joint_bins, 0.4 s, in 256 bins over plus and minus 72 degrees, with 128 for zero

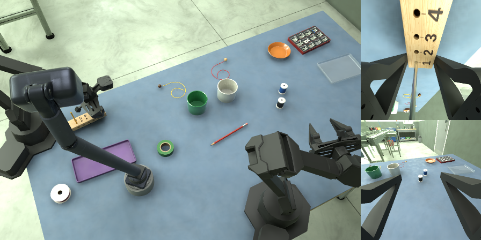R joints -69 -29 151 74 91 53, 289 -520 1030, 84 49 -23, 51 -86 5, 66. L joints 59 -13 146 -9 33 25, 212 255 854, 21 -17 -96, 65 76 0, 39. Camera -369 -300 1921, 51 19 -84, 33 -94 -2

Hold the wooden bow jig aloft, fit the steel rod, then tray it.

128 128 128 128 128 128 255 128 146 106 129 133 127 133
